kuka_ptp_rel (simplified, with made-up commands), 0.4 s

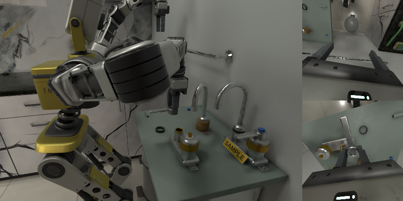R joints 116 52 -100 120 -71 91 -119, 362 -188 124, 0 1 -100, -9 100 1, 33. L joints -25 147 53 68 -45 114 -153, 406 268 387, 0 0 -100, 0 100 0, 110. Torso joints 323. Base. Camera 212 -699 379, 13 91 -39, 99 -15 -1

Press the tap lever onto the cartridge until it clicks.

R: PTP_REL {A1 -0.80, A2 13.89, A3 0.71, A4 -5.05, A5 -4.42, A6 6.19, A7 -17.18}
R: GRIP(0.2)
L: PTP_REL {A1 -0.01, A2 -0.07, A3 -0.02, A4 0.00, A5 -0.03, A6 0.00, A7 -0.06}
